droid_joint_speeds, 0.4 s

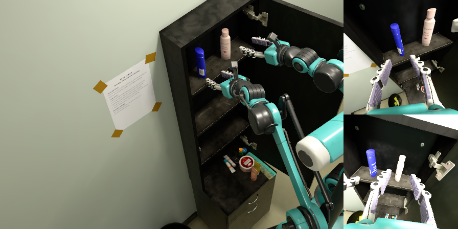R joints -2 -18 60 -3 19 3, 543 -164 1052, 94 2 -33, 2 -100 0, 55. L joints -23 -11 65 -18 31 21, 549 6 996, 85 -18 -49, -21 -98 0, 55. Torso joints 294. Camera -187 649 2102, 53 -29 -80, -63 -77 -13

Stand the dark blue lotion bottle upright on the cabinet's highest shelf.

[0.00, -0.01, -0.01, 0.00, 0.00, 0.00, 0.52, 0.00, -0.02, 0.00, -0.01, 0.00, 0.01, 0.53, 0.000]
